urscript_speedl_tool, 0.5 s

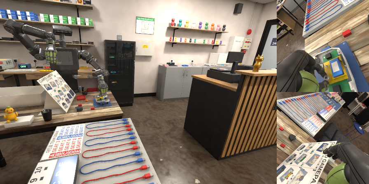R -710 137 1132, 0 100 0, 41 0 -91, 96, tips 15 -12 123, 21 106 124, 4 106 125, -13 107 122, -28 104 102. L -328 439 1153, -1 100 1, -54 -1 84, 0, tips 13 -38 123, 16 -59 124, 7 -43 66, -10 -40 59, -21 -40 53. Base. Camera 1244, 1 32 95, 100 -4 0

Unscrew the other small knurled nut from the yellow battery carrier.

speedl(in_tool([-0.001, 0.001, 0.000, 0.00, 0.00, 0.00]), a=5) # right
rq_move(0) # right
set_thumb([0.000, 0.000, 0.000]) # right
set_index([0.000, 0.000, 0.000]) # right
set_middle([0.000, 0.000, 0.000]) # right
set_ring([0.000, 0.000, 0.000]) # right
set_little([0.000, 0.000, 0.000]) # right
speedl(in_tool([-0.007, -0.007, 0.002, 0.00, -0.01, 0.65]), a=5) # left
rq_move(247) # left
set_thumb([-0.009, 0.026, 0.007]) # left
set_index([-0.004, -0.030, 0.009]) # left
set_middle([0.000, 0.000, 0.005]) # left
set_ring([0.000, 0.001, 0.005]) # left
set_little([0.000, 0.001, 0.003]) # left
set_base([0.000, 0.000, 0.000])
